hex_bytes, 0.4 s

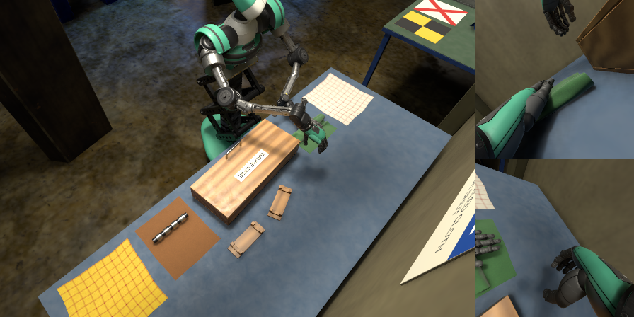R 366 1104 844, 0 100 0, 97 0 -26, 46, tips 15 17 125, 21 77 125, 4 78 126, -12 78 122, -27 80 109. L 389 1279 1038, 35 84 -42, -62 55 57, 29, tips 54 -105 74, 27 -144 97, 4 -154 102, -18 -145 97, -40 -124 84. Base. Camera 2069, 2 82 57, 100 -2 0

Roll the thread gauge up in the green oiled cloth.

8008008008008008008498008008008008008008008008008008008008008008008087ED7D98028147F0B07800800800800800800800800800800800800800800800800800800
